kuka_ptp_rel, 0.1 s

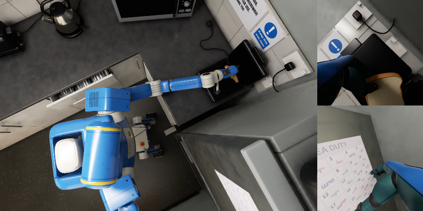R joints 85 107 -18 116 -95 92 -64, 432 -335 640, 78 41 -48, 49 -87 6, 96, tips 15 -12 123, 21 106 124, 4 106 125. L joints 40 17 0 79 -13 -50 29, 805 292 158, 58 17 -80, -77 -22 -60, 5, tips 15 -36 124, 21 -55 125, 4 -56 125. Torso joints 665. Base. Camera 293 26 1306, 2 13 -99, 98 -19 0

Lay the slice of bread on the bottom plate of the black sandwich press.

R: PTP_REL {A1 -0.08, A2 0.04, A3 -0.05, A4 -0.03, A5 -0.01, A6 -0.12, A7 -0.03}
L: PTP_REL {A1 -2.74, A2 -0.90, A3 -0.25, A4 2.97, A5 -1.72, A6 0.55, A7 0.82}
L: GRIP(3.5)
